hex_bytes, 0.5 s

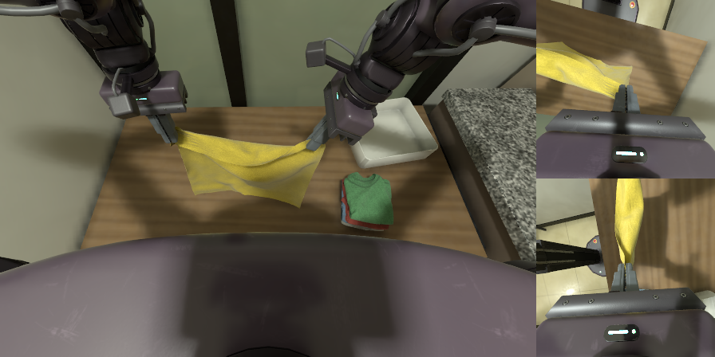R 88 346 245, -37 93 -6, 6 9 99, 2. L -193 346 262, -1 100 -9, -99 -3 -13, 1. Base. Head 0 64. Camera 722, 0 90 43, 100 0 0

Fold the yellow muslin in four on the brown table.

800800800800800800FD4800800800800800800FFF800800800800800
